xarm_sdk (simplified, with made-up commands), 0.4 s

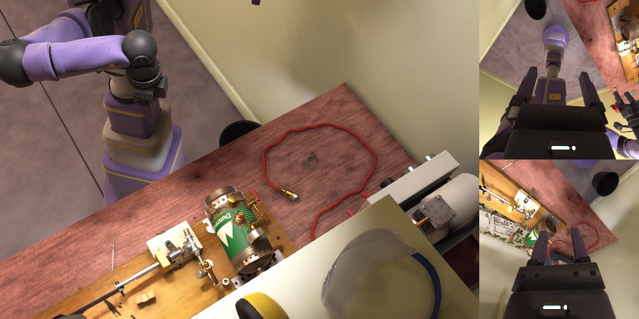R 211 -304 413, 0 0 -100, -9 100 0, 38. L 379 -12 520, 0 0 -100, 0 -100 0, 68. Camera 484 -859 1281, -6 48 -88, 97 22 5
right.set_servo_cartesian([210.8, -304.1, 412.9, 179.8, -0.1, -174.9])
right.set_gripper_position(475)
left.set_servo_cartesian([378.6, -11.8, 520.3, -179.9, 0.1, 0.0])
left.set_gripper_position(850)

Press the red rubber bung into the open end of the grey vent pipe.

right.set_servo_cartesian([222.0, -305.8, 322.9, 179.9, -0.1, -155.1])
left.set_servo_cartesian([378.6, -12.3, 520.2, -180.0, 0.1, 0.0])
